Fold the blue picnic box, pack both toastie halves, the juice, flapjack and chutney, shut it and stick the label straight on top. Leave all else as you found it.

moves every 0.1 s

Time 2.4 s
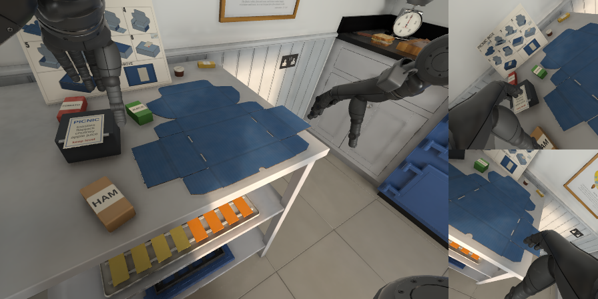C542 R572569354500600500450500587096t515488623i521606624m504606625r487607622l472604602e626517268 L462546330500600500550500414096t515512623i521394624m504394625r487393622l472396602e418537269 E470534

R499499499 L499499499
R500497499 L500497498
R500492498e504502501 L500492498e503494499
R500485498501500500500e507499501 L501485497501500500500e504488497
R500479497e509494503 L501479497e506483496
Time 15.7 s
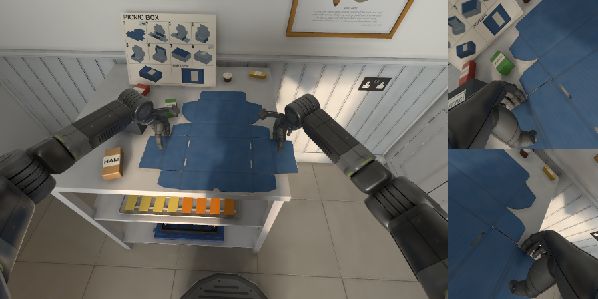C550 R553648381499598481504519598061t515509624i522587626m504584625r488585622l472587609e591598297 L446648385500598480497480402061t515491624i521414626m504416625r488415622l473413609e407586302 E503551

R510501470 L509502470i500502500m500500501
R510501471i499497500m500500501 L509502470i500503500
R510501471i499497500 L509502470
R509501471 L509502470
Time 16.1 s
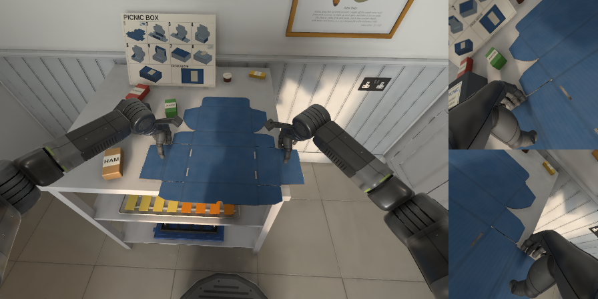C550 R557648369499598481504519598060t515509624i521585626m504584626r488585622l472587609e599601289 L450648373500598480497480402060t515491624i521415626m504416625r488415622l473413609e401587297 E503551

R509501471 L508502470i500502500
R509501471i500498500 L509501470
R509501471 L508501470
R509501471 L509501470e491500492
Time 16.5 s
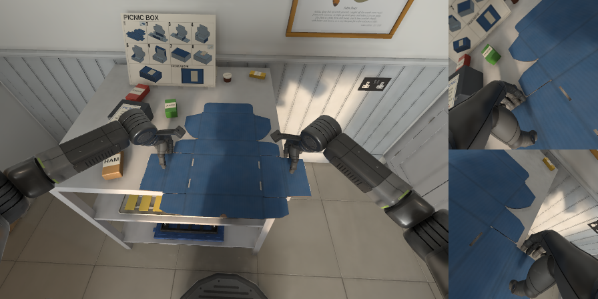C550 R559648360499598481504519598060t515509624i521584626m504584626r488585622l472587609e606602282 L453648364500598480497480402060t515491624i521416626m504415626r488415622l473413609e397588293 E503551

R509501471 L508501471
R508501476 L507501476
R506498483e511495490 L505501482
R503494492 L502496491
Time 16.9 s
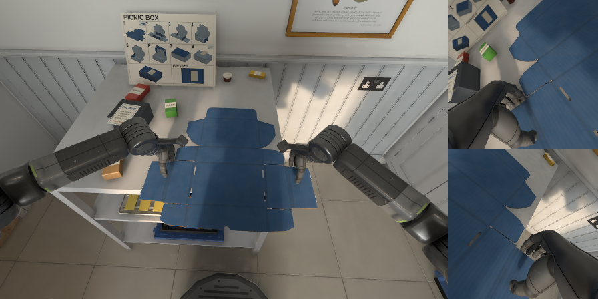C550 R562648351499598480504520598059t515509624i521583626m504584626r488585622l472587609e612602275 L455648355500598479497479402060t515491624i521416626m504415626r488415622l473413609e394588290 E503551

R501488499i500500499 L501491496
R500481503i500501500 L500482502
R500477504 L500477503i500499500
R500482502 L500481502
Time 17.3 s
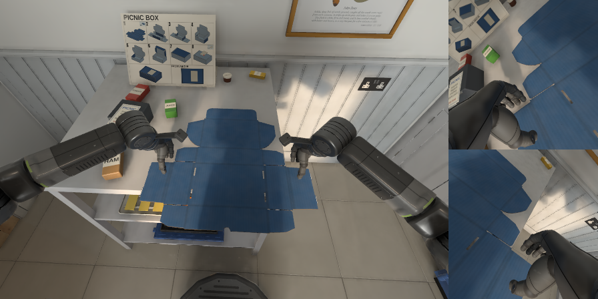C550 R563642352499598480504520598060t515509624i521584626m504584626r488585622l472587609e613600277 L456642355500598479497479402060t515491624i521417626m504416626r488415622l473413609e394586291 E503551

hold
hold
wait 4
R500498498
hold
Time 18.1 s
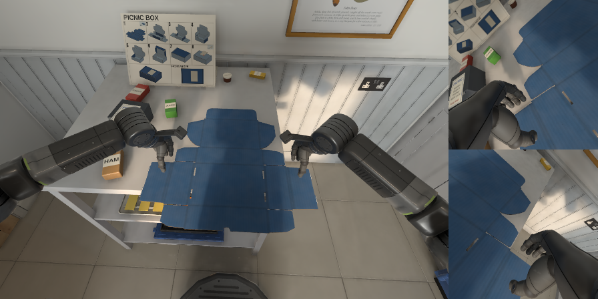C550 R563641352499598480504520598060t515509624i521584626m504584626r488585622l472587609e613600277 L456641355499598479497479402060t515491624i521416626m504416626r488415622l473413609e394586291 E503551

R500499499
hold
hold
R503496504497503509500 L517500489504500494500
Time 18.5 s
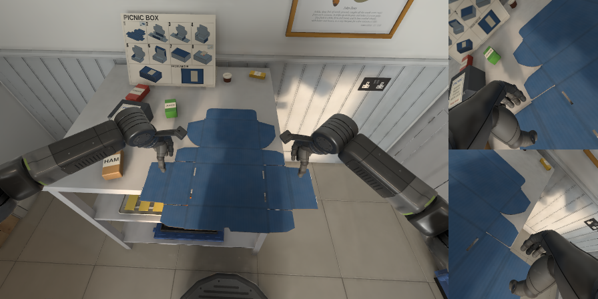C550 R562641352499598479504521598060t515509624i521584626m504584626r488585622l472587609e613600277 L456641355500598479497479402060t515491624i521416626m504416626r488415622l473413609e394586291 E503551

R506493508493506517500 L535501479507500487500
R509492510492508522500 L545502473509500483500
R509493510492508522500 L545502473509499483500
R509493510492508522500 L545503473508499483500e503520486
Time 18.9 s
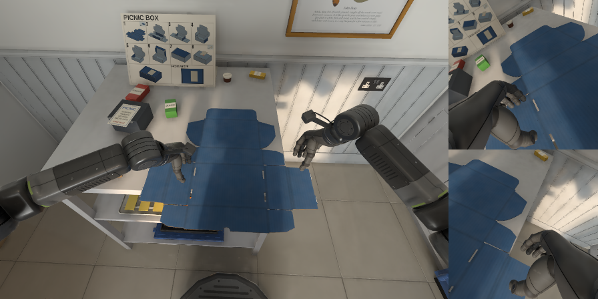C550 R564638355472592471506532595060t515509624i521584626m504584626r488585622l472587609e613599277 L472642347519598489495490401060t515491624i521416626m504416626r488415622l473413609e393592286 E503551

R508493511491508522500 L545503473508499483500e506522486
R507494511491508522500 L544503473509499483500e509525484
R508494510492508522500 L543503473509499483500
R507494509492508522500 L538505477507500485500
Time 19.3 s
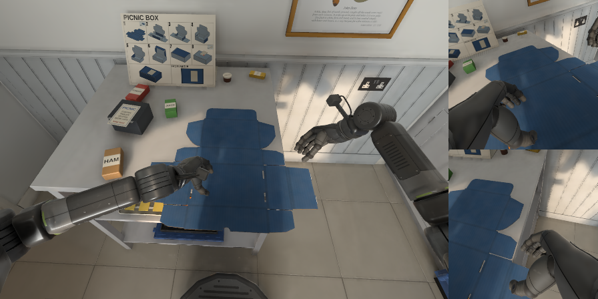C550 R566635360443575465504545589060t515509624i521584626m504584626r488585622l472587609e612600279 L490643338540592501495503400060t515491624i521416626m504416626r488415622l473413609e397602280 E503551

R507494509492508521500 L529508482505500488500
R507495509492508521500 L517512489503500493500
R507495510492508522500 L506514495
R506495510491508522500 L500511499
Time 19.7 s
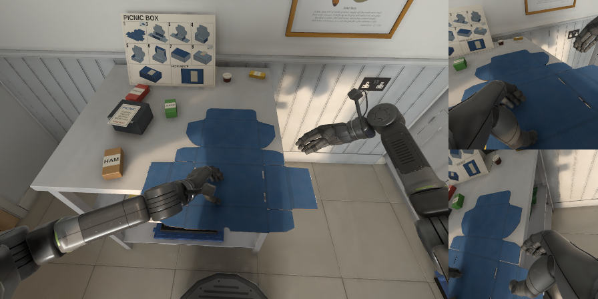C550 R568632364418546466497557582060t515509624i521584626m504584626r488585622l472587609e608601281 L499648333550586505496509400060t515491624i521416626m504416626r488415621l473413609e400609275 E503551

R505494509491508522500
R505495509491508522500
R506496509491508522500
R505496509492508522500
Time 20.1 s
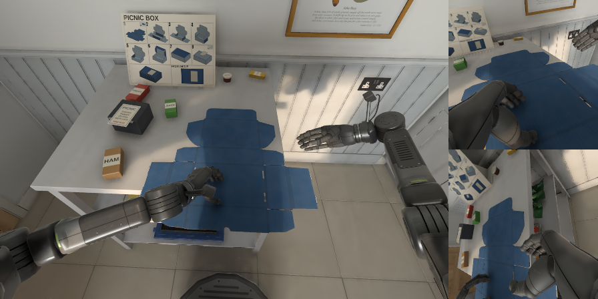C550 R570630368405515471487564575060t515509624i521584626m504584626r488585622l472587609e603600287 L499648334550586506496510401060t515491624i521416626m504416626r488415621l473413609e401609274 E503551

R504496508492508520500
R502497505495505513500 Lr499499501
R501498502
Lr498499501
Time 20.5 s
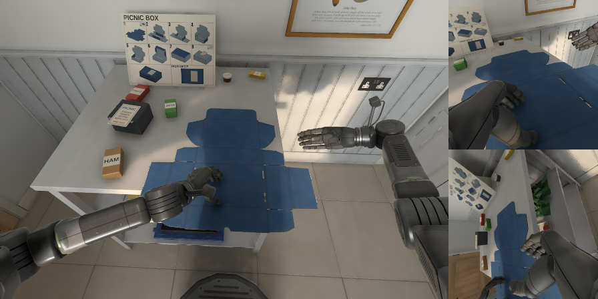C550 R571628371403499476481566573060t515509624i521584626m504584626r488585622l472587609e600599290 L499648334550586506496510401060t515491624i521416626m504416626r488416622l473413609e401609274 E503551

hold
hold
Rt516514500i500486500m500487500r500486500l498492501 L499502499499500500500
Rt518521501i502492502m499492503r497491502l498483502
Rt516533494i502492502m499492503r498491502l499483502
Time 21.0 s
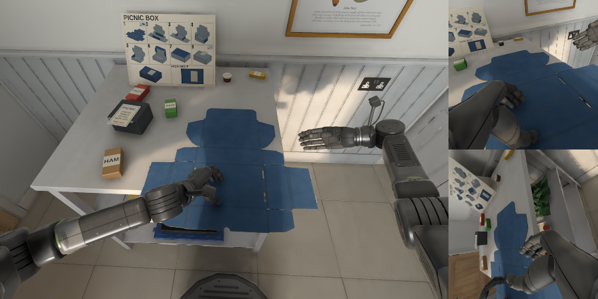C550 R571628371403499476482566573046t524516625i521577626m504578626r487578622l471582610e600599290 L499648333550586506496510401060t515491624i521416626m504416626r488415622l473413609e401609274 E503551

Rt511539484i501492501m500490501r499490501l500484500
Rt507539478i499490500m500488499r501488500l502485498
Rt502533474i499489499m500487498r501488499
Rt498526475i499488498m501487497r502488498 Lr499499500
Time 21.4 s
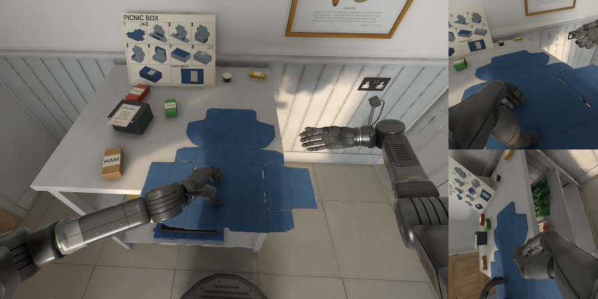C550 R571628371403499476482566573000t539562608i522567627m503566628r486565624l471560610e600599290 L499648333550586506496510401060t515491624i521416626m504416626r488415622l473413609e401609274 E503551

Rt498516483i499489498
hold
hold
Rt499503498
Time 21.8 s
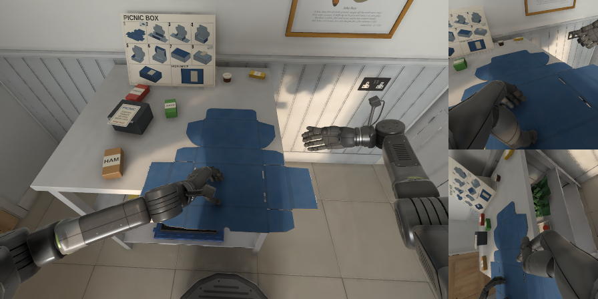C550 R571628371403499476482566573000t538580591i521557626m504555625r488555622l472557609e600599290 L499648333550586506496510401060t515491624i521416626m504416626r488415621l473413609e401609274 E503551

Rt499503499 Lr499499501
Rt499503500
R498500500t498502499 L499504499503500500500
R496503501t498502499 L499506498509500500500
R493505502t498502498 L499507497514500499500
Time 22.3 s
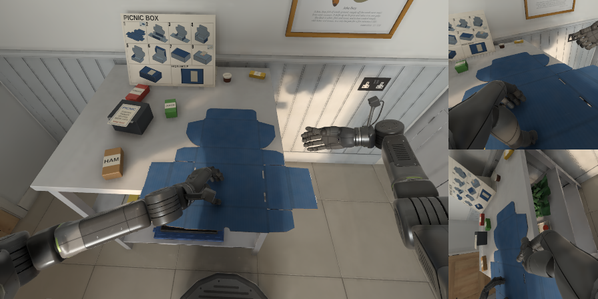C550 R570629371403499476482566573000t537580593i521557626m504555625r488555622l472557609e600599290 L499648333550586511496516401060t516491624i521416626m504416626r487416622l473413609e401610272 E503551

R492506503 L499506496516500499500t499500500r499497500
R493506504499500500500 L499506495517499499500e503513473
R493507504 L499506496517499500500e504514472
R493507504 L499506497518499500500e506515470
